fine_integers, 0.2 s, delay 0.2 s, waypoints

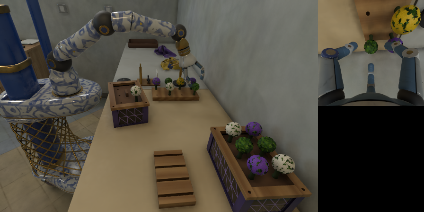R 750 -83 914, 40 -5 -91, 56 80 20, 72, tips 0 -44 147, 38 22 146, -38 22 147. Base. Camera 473 -893 1269, 10 84 -54, 99 -10 4
75036,-8318,91377,8677,25889,1119,7230,0,-4419,14669,3831,2212,14621,-3819,2189,14696,0,0,0

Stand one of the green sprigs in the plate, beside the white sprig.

75789,-8440,89678,8681,25907,1176,5088,0,-3225,14671,2855,1646,14680,-2742,1573,14697,2,32,0
